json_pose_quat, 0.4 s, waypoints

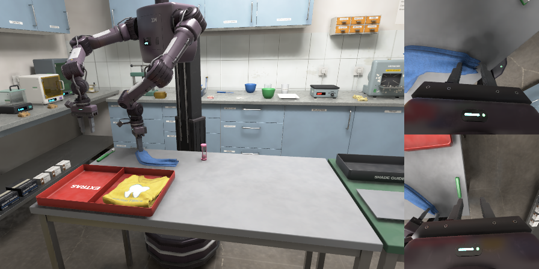R 469 -133 152, 0 0 -100, 51 -86 0, 40. L 263 -16 20, 4 9 -99, -41 -91 -10, 44. Base. Camera 975 1063 509, -71 -63 -32, -66 75 -2
{"right": {"position": [0.469, -0.133, 0.152], "rotation": [0.001, -0.964, -0.265, 0.001], "gripper": 0.040}, "left": {"position": [0.263, -0.016, 0.020], "rotation": [0.050, -0.977, 0.209, -0.011], "gripper": 0.044}, "base": [0.000, 0.000, 0.000]}

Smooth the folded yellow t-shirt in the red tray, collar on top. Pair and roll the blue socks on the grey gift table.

{"left": {"position": [0.263, -0.016, 0.014]}}
